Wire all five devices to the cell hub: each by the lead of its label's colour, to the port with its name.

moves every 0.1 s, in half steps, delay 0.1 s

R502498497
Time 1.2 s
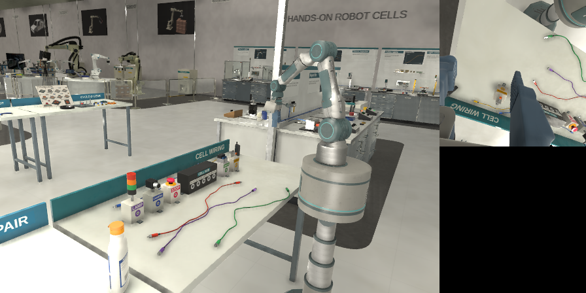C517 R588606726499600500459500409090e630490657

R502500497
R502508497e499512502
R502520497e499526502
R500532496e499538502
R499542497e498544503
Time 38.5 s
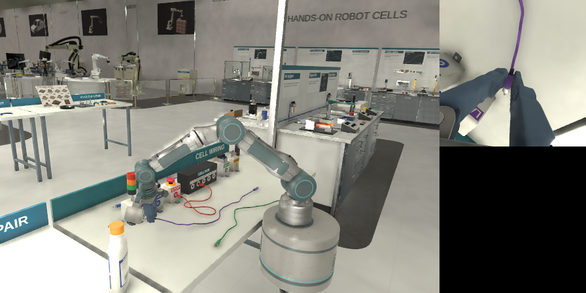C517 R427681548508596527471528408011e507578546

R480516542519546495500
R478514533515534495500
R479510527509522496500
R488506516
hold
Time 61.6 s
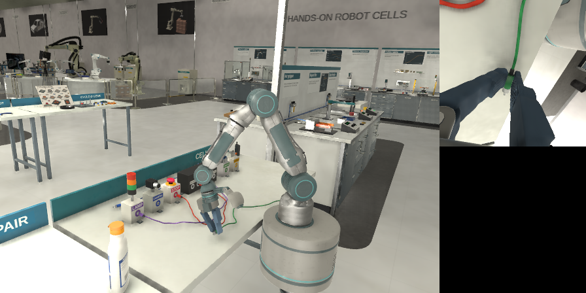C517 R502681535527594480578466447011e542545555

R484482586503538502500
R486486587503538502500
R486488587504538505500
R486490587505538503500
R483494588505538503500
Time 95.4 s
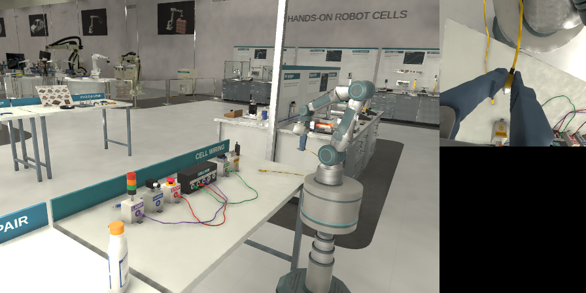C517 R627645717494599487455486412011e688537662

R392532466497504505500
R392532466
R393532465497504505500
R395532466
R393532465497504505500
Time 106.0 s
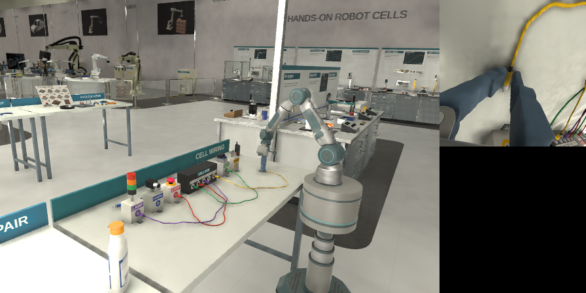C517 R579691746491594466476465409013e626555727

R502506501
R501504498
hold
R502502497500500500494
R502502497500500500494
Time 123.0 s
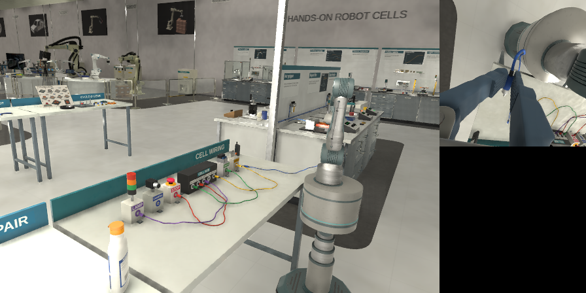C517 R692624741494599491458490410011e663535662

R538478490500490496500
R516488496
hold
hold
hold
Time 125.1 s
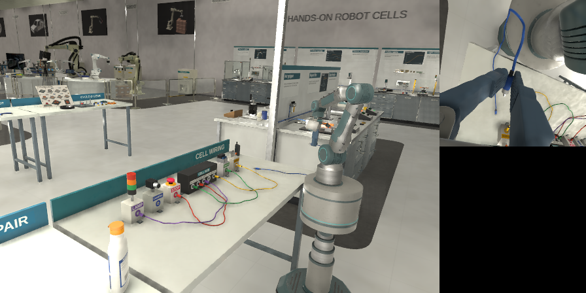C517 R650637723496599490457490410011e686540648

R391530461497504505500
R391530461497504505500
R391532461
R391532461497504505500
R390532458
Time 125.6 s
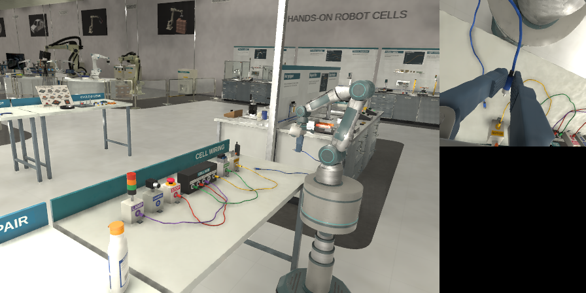C517 R623645713495599489455488412011e688535669

R390530458497504505500
R390530458
R391530461499504506500
R392532459
R392532459498504503500
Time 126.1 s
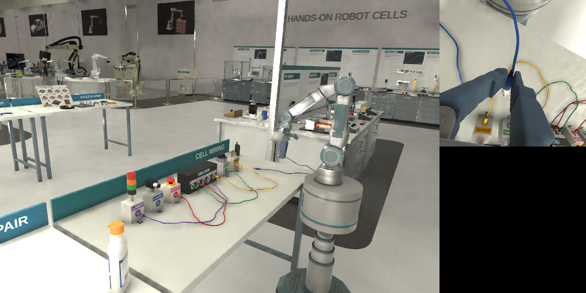C517 R595653703493599488452486413011e668533683

R392532459
R392530459497504505500
R392530459
R393530460497504505500
R392532462
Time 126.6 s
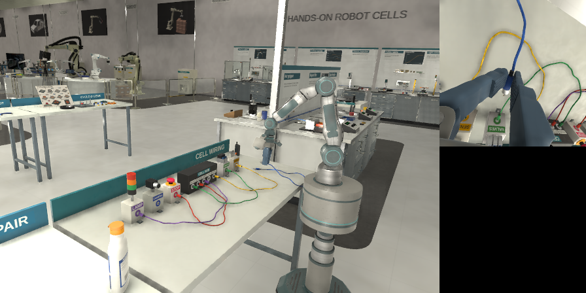C517 R565663692491599487450484415011e642537688

R392532462498504503500
R391532461
R391532461498504503500
R391532461
R392530462497504505500
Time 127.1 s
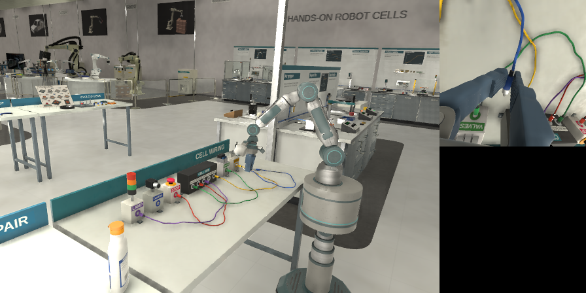C517 R540671682490599486448483416011e618548686

R392530462
R391532464
R393532465498504503500
R399530470
R410526479
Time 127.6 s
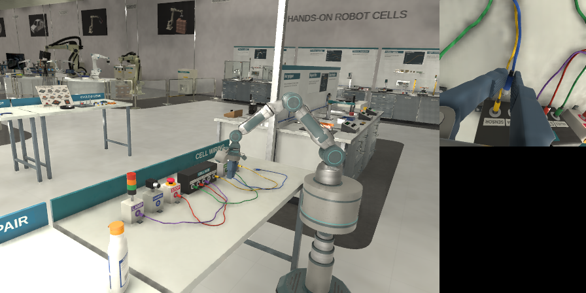C517 R510680672489598485446481418011e598564682

R429520495500502504500
R449514507
R472506511
hold
hold
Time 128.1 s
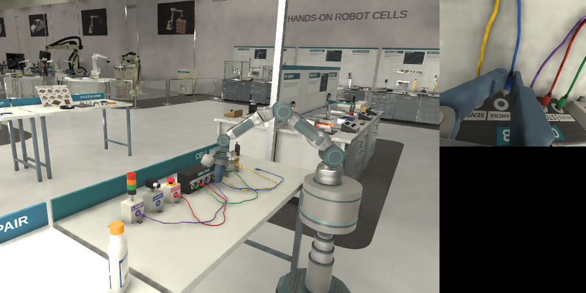C517 R499684671487598485445480419011e590573682

hold
hold
hold
hold
R503496502
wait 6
R505498499
R506500497
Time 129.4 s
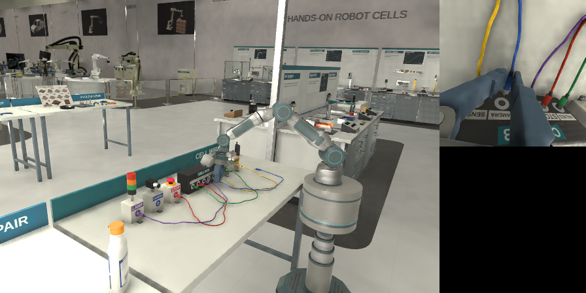C517 R499683671487598485445480418011e590573682

R506498497
R505498499498500499500
hold
hold
hold
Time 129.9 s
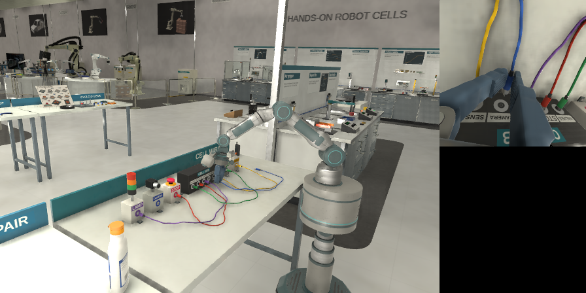C517 R499684671487598485445480419011e590573682

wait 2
R492496509
R482496515
R478496517
R482498515
R487496511
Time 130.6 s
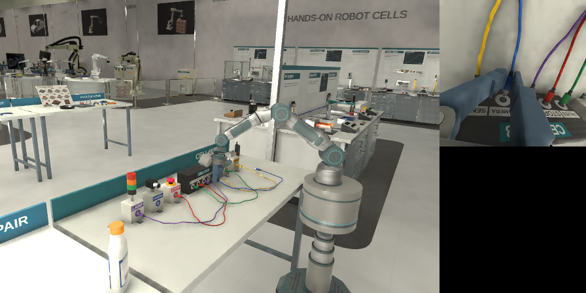C517 R495684674487598484445480419011e588576683

R492496509501500503500
R495496509
R495496509
R491496511500500500500
R490498513
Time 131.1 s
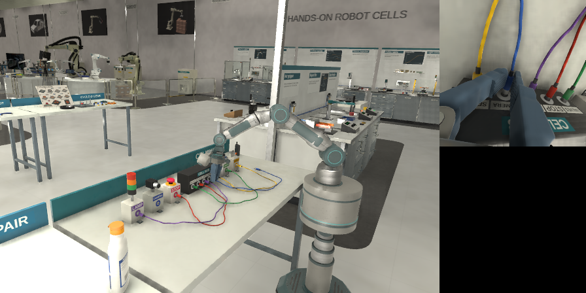C517 R493683675487598485446480418011e587578684

R487498513
R487498513501500503500
R490498513
hold
R490498513
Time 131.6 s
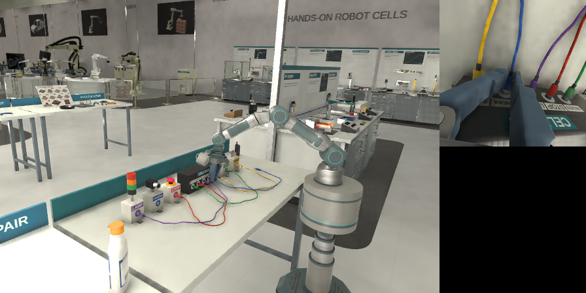C517 R492683676488598484446480418011e586579685

hold
hold
R489498514
R486498515
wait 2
R495498509
R501496503502500504510
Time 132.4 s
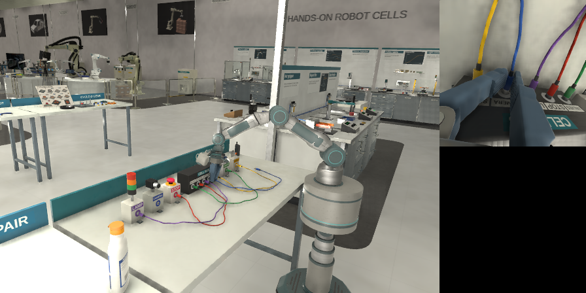C517 R492683676487598484446480418011e586580685

R502496501502500504506
hold
R502496501
hold
hold
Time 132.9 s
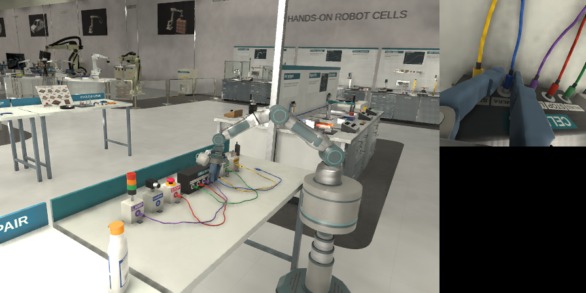C517 R492683676486598485446480418017e586578684

hold
R504496500
hold
hold
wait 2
R509478501
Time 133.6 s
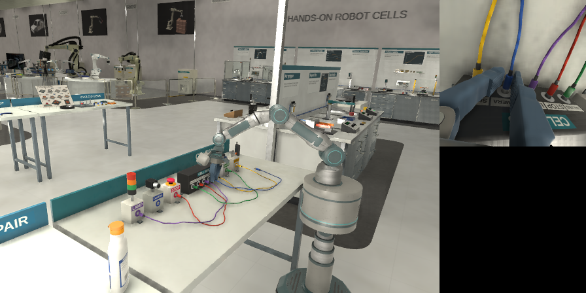C517 R492683676486598485446480418017e587578684

R515456502
R517434499
R517430494
R528444484
R539466477
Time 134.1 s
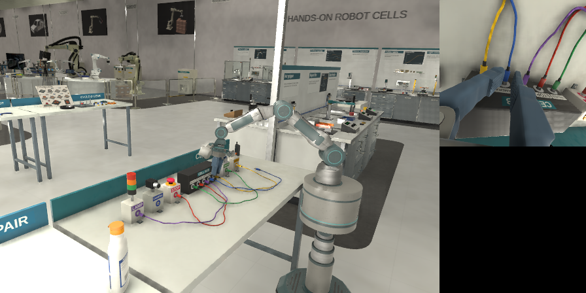C517 R497669673486598485446480418017e593569683

R533484480
hold
hold
R502498504
hold
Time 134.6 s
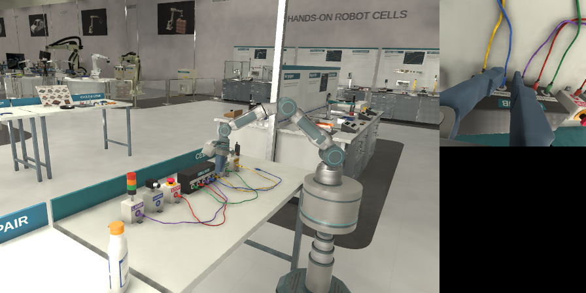C517 R499668672486598485446480418017e596566682

B501506500
B503518500
B505532500
B507545500
B509555500
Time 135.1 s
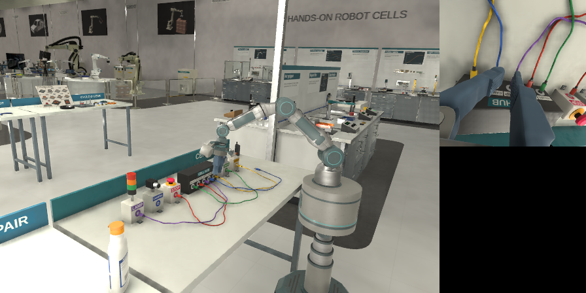C517 R494668662486598485446480418017e590566672

B510562500
B510565501
B510566501
B510564500
B510559500
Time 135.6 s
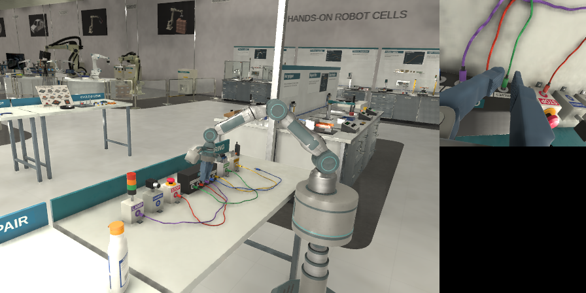C517 R476668634486598485446480418017e572566644

B508551500
B507541500
B504528500
B502514501
hold
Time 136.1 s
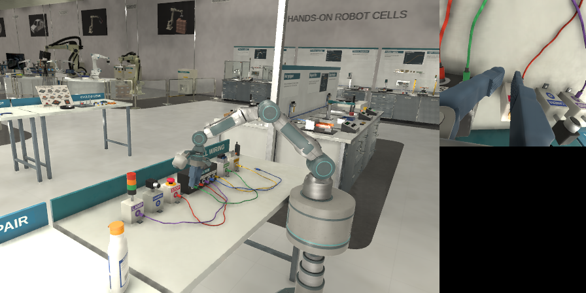C517 R466669618486598485446480418017e562566629

hold
hold
hold
hold
hold
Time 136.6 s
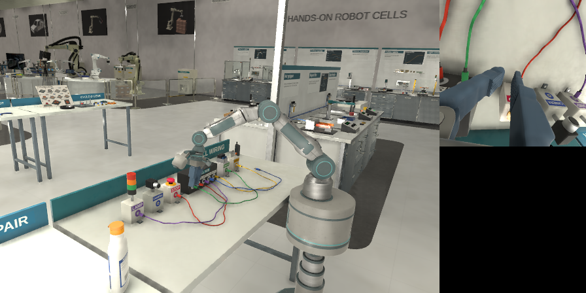C517 R466668618486598485446480418017e562566629

hold
R523498528500500500510
R544500556
R561500582497502501500
R569500592496502502500
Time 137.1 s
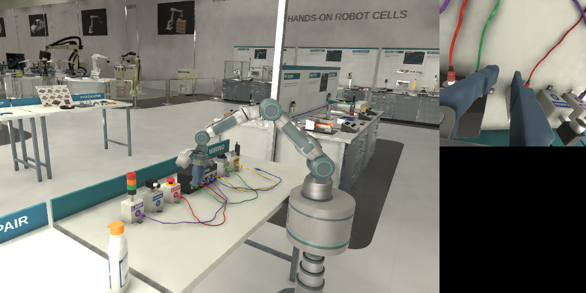C517 R473669627486598485446479418027e567562633

R571502596497502501500
R571502596497502501500
R570504595
R571502596497502501500
R571502596
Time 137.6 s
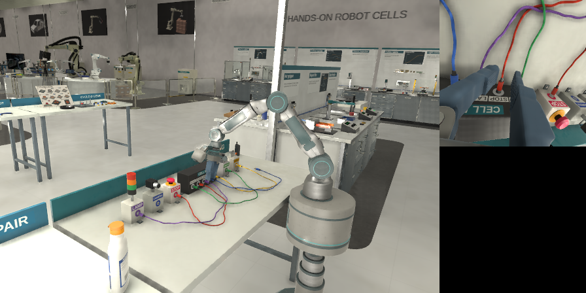C517 R490670652484597482445476420027e577554644

R571502596498502499500
R570504595498500499500
R570504595497502501500
R571504593497502501500
R571502593
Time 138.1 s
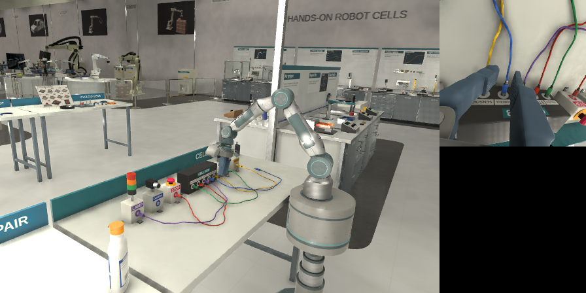C517 R508672677482596479444473421027e586551656

R569502592498502499500
R568502594498502499500
R570504595497502501500
R570504595
R571504593500502500500
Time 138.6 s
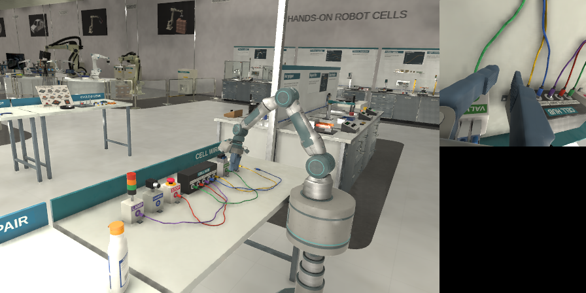C517 R525673701481596477444470423027e593551667

R569502592498502499500
R569502592497502501500
R568504594
R569504592500502500500
R567504591498502499500
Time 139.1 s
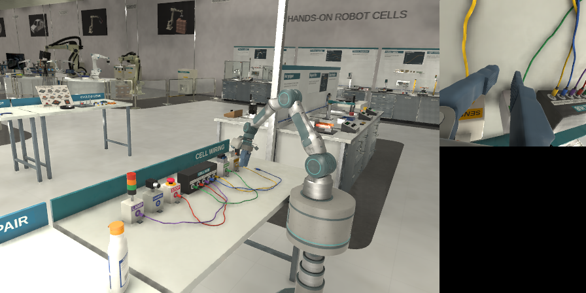C517 R544674728480595475443468425027e600555681

R567502591
R569504592497502501500
R569504592
R568506589499502502500
R560508580
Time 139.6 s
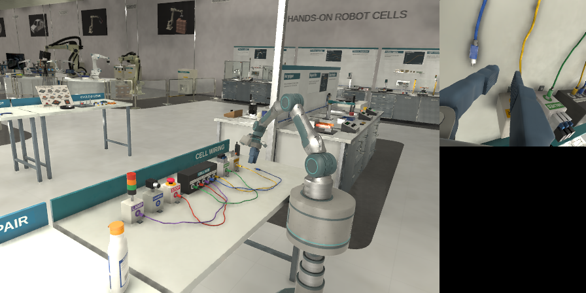C517 R561676752478594473442465426027e607563695

R549512566500502500500
R533520543
R519526523
R508518507
R503506499
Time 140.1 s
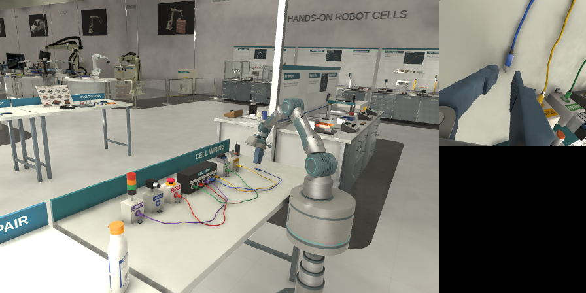C517 R567681761478594473442465427027e610570703

R500498496500500500500
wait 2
R501496498
hold
R506502490500500500493
R513512478500502500500
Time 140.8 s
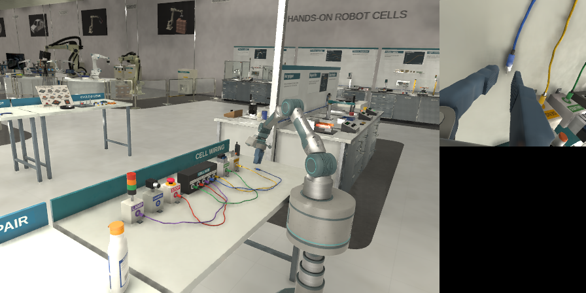C517 R567681760478594473442465427026e610570703

R517522468
R516528470502504501500
R512530477
R507528488
R503522495500500500493
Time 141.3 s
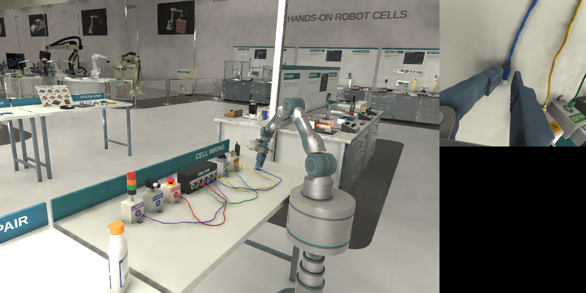C517 R571688755477594474440465428020e611569702

R503514499
R503508499
R503506499
R503506499
hold
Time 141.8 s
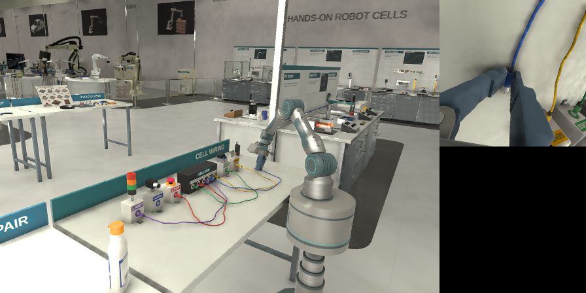C517 R571692755477594473440465428013e611571704

hold
R501500498500500500494
R501500498500500500494
R501500498500500500494
hold
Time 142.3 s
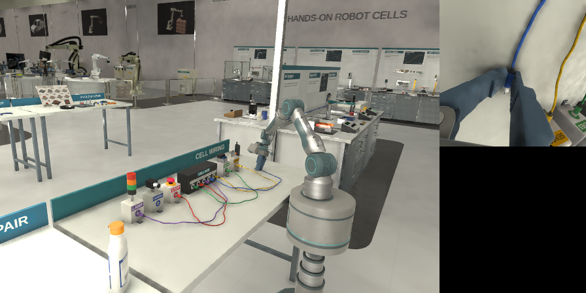C517 R571692755477594473440465428012e611571704

hold
hold
R501490498501500498500
R500476496
R490452478500500500500
R479436457
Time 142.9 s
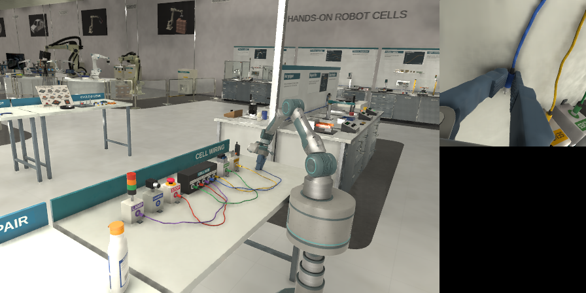C517 R570688754478594473440465428011e611568701

R462442431499498502500
R450458412
R441470400497498501500
R440472397496498502500
R443474396
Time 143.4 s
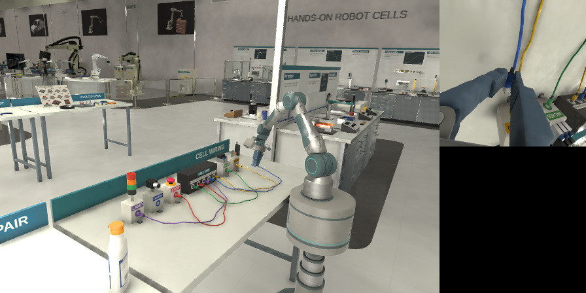C517 R559678735478594473441465428011e607556686

R443476399498498503500
R442478398498498503500
R442478398
R442480398496498502500
R440484397
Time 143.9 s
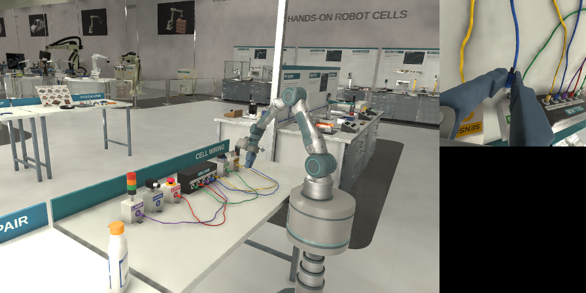C517 R544673710476593471442463427011e603549671

R440488397498498503500
R441490395
R443490396498498503500
R442492398
R440492397496498502500
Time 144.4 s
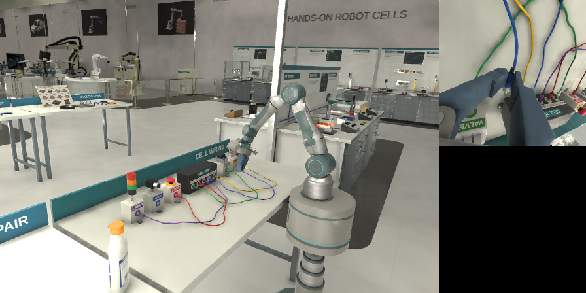C517 R527671681476592470444461427011e598546659

R439492399
R440492397498498503500
R440492397
R440492397497498505500
R438492401
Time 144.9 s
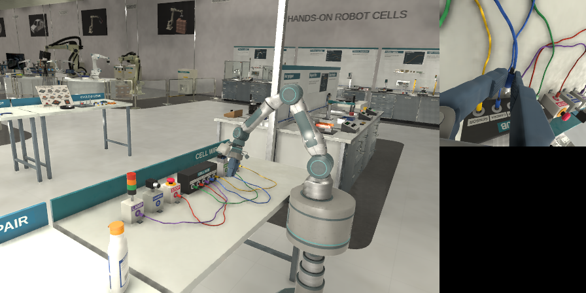C517 R513669657475592469445460426011e592546648

R437494402
R433496405496500502500
R428498406496498502500
R425500411498498503500
R421502414498498503500
